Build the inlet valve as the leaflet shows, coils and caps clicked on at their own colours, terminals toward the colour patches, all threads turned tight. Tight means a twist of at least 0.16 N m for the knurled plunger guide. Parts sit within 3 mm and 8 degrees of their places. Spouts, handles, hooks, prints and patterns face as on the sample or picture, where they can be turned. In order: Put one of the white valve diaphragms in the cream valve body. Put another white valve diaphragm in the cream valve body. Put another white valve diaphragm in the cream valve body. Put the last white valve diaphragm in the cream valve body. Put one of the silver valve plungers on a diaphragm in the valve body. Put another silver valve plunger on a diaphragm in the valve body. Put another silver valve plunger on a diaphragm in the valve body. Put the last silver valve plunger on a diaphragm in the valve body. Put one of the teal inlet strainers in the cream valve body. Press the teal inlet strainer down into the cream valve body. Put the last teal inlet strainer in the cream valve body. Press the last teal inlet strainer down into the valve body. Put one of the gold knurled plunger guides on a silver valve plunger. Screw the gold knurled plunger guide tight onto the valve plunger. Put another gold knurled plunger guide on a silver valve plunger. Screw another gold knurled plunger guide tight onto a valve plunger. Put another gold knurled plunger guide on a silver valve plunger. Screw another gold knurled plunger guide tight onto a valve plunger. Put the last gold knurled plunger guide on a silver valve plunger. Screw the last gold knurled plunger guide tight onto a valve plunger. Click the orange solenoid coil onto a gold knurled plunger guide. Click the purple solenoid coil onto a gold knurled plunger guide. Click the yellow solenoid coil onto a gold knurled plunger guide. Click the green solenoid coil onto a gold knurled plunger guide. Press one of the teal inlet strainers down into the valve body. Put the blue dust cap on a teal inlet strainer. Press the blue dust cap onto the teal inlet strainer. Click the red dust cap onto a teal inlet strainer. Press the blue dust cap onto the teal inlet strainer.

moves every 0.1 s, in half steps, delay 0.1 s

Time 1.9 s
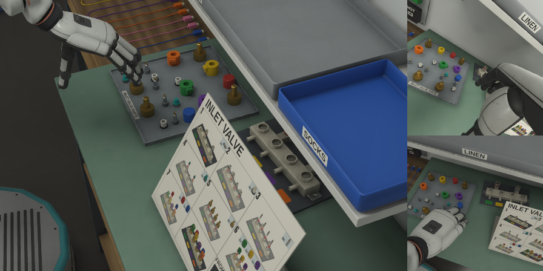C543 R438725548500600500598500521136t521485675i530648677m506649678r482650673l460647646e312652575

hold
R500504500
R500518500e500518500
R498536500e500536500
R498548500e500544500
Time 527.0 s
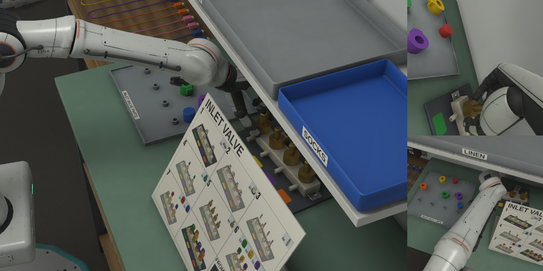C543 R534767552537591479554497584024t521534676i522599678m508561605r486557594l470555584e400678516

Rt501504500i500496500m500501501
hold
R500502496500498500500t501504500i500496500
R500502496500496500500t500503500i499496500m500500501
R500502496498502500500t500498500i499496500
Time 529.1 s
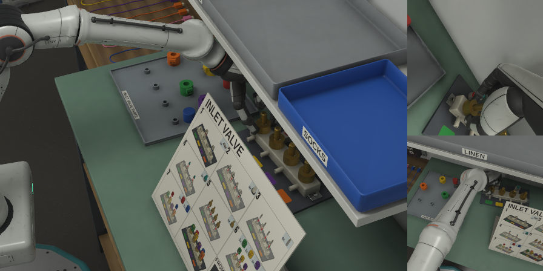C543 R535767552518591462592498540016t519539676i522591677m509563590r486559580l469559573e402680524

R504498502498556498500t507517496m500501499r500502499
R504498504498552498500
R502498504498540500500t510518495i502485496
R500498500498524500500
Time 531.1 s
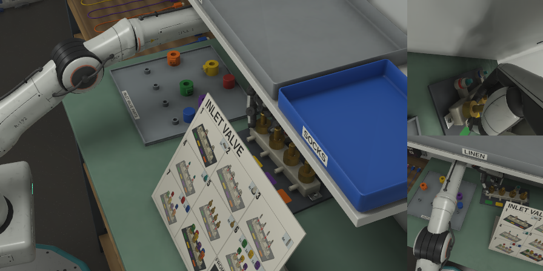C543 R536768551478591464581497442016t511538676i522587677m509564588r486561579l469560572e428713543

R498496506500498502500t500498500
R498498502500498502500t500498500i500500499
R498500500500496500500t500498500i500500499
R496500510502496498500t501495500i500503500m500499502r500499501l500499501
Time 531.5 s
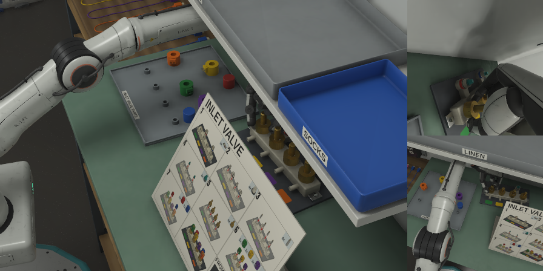C543 R536767552478590463582497443020t511536676i522591677m509564589r486561579l469560572e427712543

R497500524506494498500t505491501i500512501m500498507r500498506l501498505
R498504540510490496500t507489501i500518501m500499508r500498505l500498504
R497508554514488491500t507493500i501516500m500500509r500498509l501498507
R489512571519486487500t504497500i500506500m500500508l500500505
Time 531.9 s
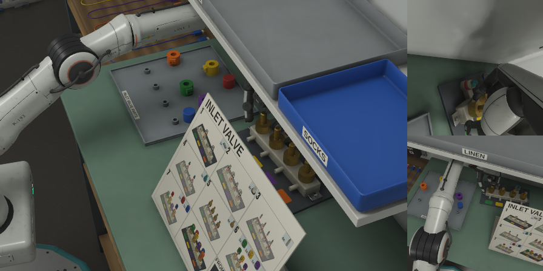C543 R536768558481592466585497447034t516527677i521604678m509562595r486559584l469558576e426710544

R484514579523486487500t503499500i500499500m500499507r500499506l500501504
R476510581527488485500i499496500l500500502
R468506576529490485500r500500503l501500502
R455500570531494485500m500500501l501499501
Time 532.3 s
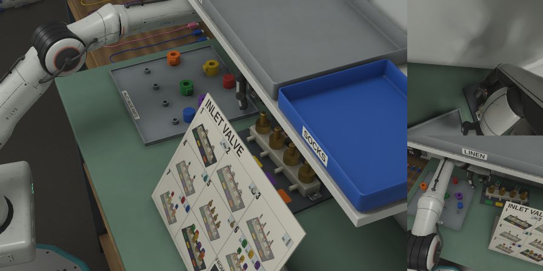C543 R534772575493597479589497455040t521524676i521609678m509562604r486557592l469557582e418701545

R445496563531500485500l501499501
R438490551531504485500l500499501
R434486547531508485500l500499501
R430484541529510485500
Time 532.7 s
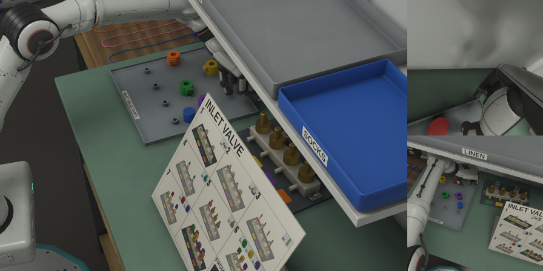C543 R523772590505600500589496455040t521524676i521608678m509562605r486557594l470556583e406688541

R426484540527510487500l501500501
R424484540527512487500
R422484540525514487500
R420484540523514485500
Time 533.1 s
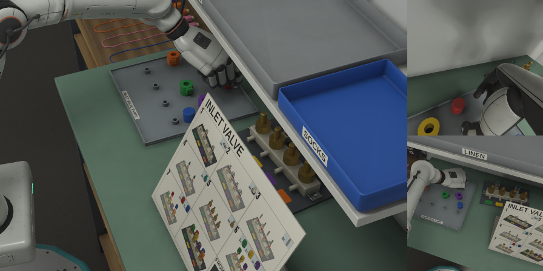C543 R508769601518596521585496447040t521524676i521608678m509562605r486557594l470556584e392678536

R420484544523516485500
R416488550523516487500
R418488552521516487500
R419492556519514485500
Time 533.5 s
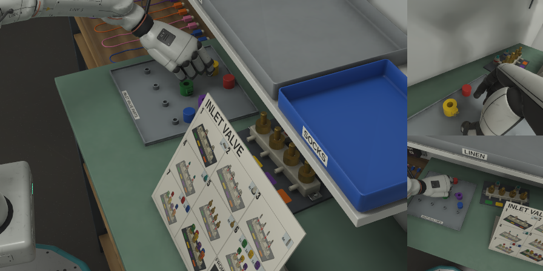C543 R491766612533588535578496437040t521524676i521608678m509562605r486557594l470556585e380674534

R419494560517514485500
R433500555513512487500
R448504546512510491500
R468508534508508496500
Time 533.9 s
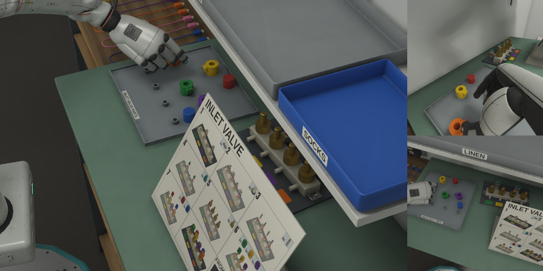C543 R475764625547578541570496429040t521524676i521608678m509562605r486557594l470556585e375674538

R485510523504504498500
R495506512
R500500502502500500500
hold
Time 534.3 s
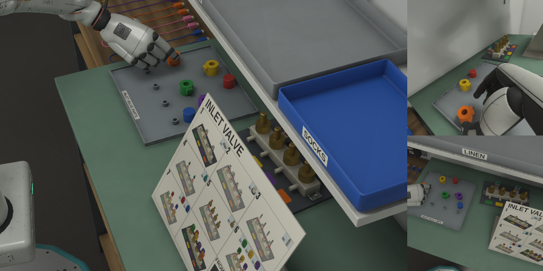C543 R471766631551575542567496426040t521524676i521608678m509562605r486557594l470556585e375676542

hold
hold
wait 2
R500498496
hold
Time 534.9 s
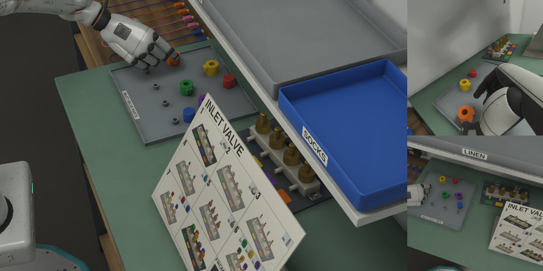C543 R471766631550575542567497426040t521524676i521608678m509562605r486557594l470556585e375676542

R500498498
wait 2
R504506502t500506500i500496500
R508516508
R513524511500502500500t500505500i500496500
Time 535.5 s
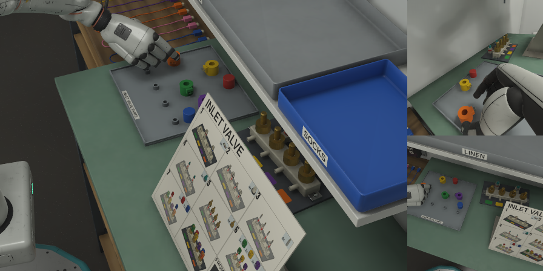C543 R472767631550575542567497426035t521527677i521606678m509562605r486557594l470556585e376676544

R513524511t500504500i500496500
R513524511t500504500i500496500
R510520508i500496500
R506514506t500503500r500500499
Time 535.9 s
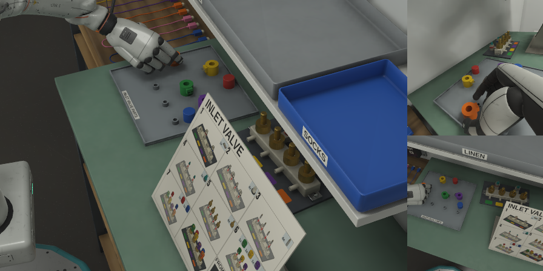C543 R475773634551575542566497425028t521532677i521602678m509562605r486557594l470556585e378679549

R504508504t501512498i502488498m500500497r500500497l500500497
Rt500502500i500498500m499500500r499500500l500499500
Rt500510498i501490498m500500498r500500498l500500498
Rt499495501i499505501m500500502r500500502l500500502
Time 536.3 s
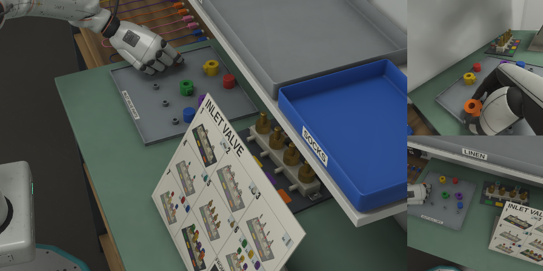C543 R476775635551575542566497425019t522538676i522595677m509562603r486557592l470556583e379680550

Rt499493501i499505501r500500501
Rt499501500i499500500l501500501
Rt501515497i502485497m500500497r500501497l501500497
R500498498500498500500t502526493i503474493m500499495r500500496
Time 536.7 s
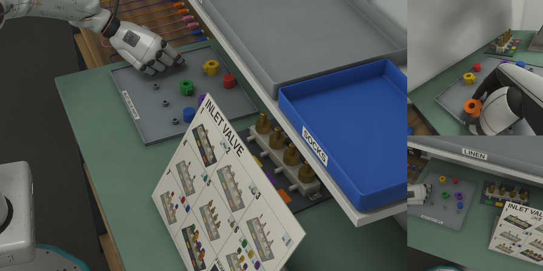C543 R476775635551575542566497425023t521536676i521599678m509561605r486557594l470556585e379680550

R500498498t503527492i504474492m500500495r500500496l501501496
R498498498500502500500t502528492i503474492m500500495r500500496l501501496
R498498500500500500500m500500495r500500496
Ri504475492m500500496r500501496l500501497
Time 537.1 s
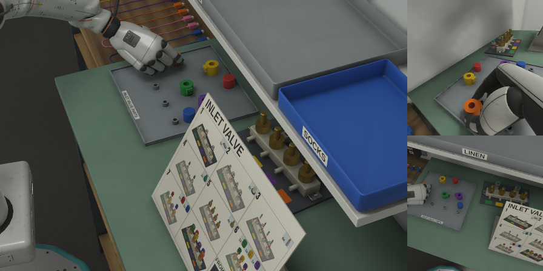C543 R476775635551575542566497425015t522541676i522593677m509561599r486557589l470556580e379680550

R500498496t502527491m500500496r500501496l500501497
R500498496500502500500m500500496r500501496l500501497
R500494498m500501496r500501496l500501497
R500490500
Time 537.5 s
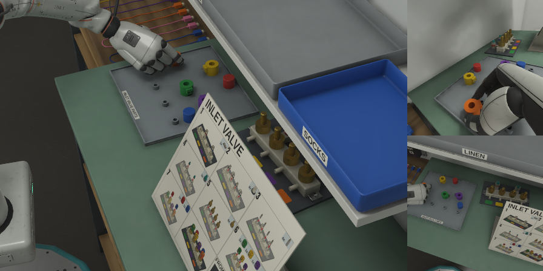C543 R476775635551576542566497425014t522541676i522593677m509561593r486558583l470558575e379680549

R502478494502502500500i503474492m500502498r499502498l500501498
R507466488502506498500
R521456471502514498500
R532454456502522498500m500501499r500502499
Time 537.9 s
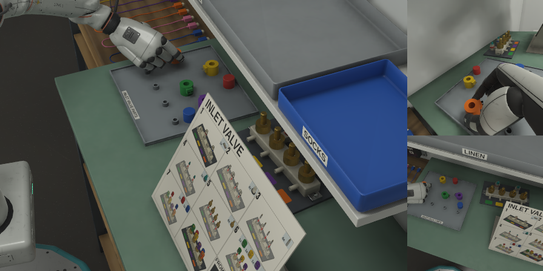C543 R477770634552575541565497424015t522542676i521593677m509563590r486560580l469559573e378679548

R547452436502528496500
R554454421502530494500
R558458411504532492500
R556466405504530492500
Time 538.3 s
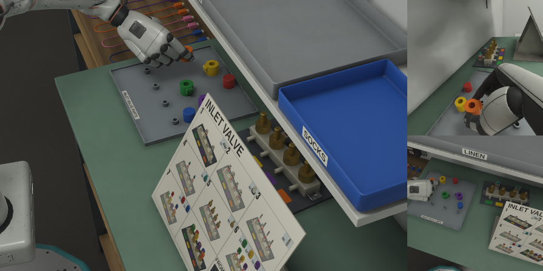C543 R487761621561573531549497413016t522542676i521593677m509564589r486561580l469559572e380678545

R555472399504526492500
R553476397502524492500
R551478393502522492500
R549482394502520492500
